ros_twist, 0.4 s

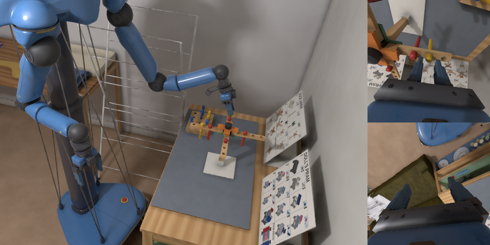R 225 -236 973, 14 -2 -99, 14 99 0, 94. L 607 404 1068, 36 9 -93, -25 97 0, 30. Base. Camera 927 -877 2004, -32 71 -63, 88 46 7

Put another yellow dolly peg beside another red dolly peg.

right_twist: {linear: {x: 0.000, y: 0.000, z: 0.000}, angular: {x: 0.00, y: 0.00, z: 0.00}}
right_gripper: {position: 0.094}
left_twist: {linear: {x: -0.105, y: 0.105, z: 0.033}, angular: {x: 0.00, y: 0.00, z: 0.00}}
left_gripper: {position: 0.030}
cmd_vel: {linear: {x: 0.000, y: 0.000}, angular: {z: 0.000}}
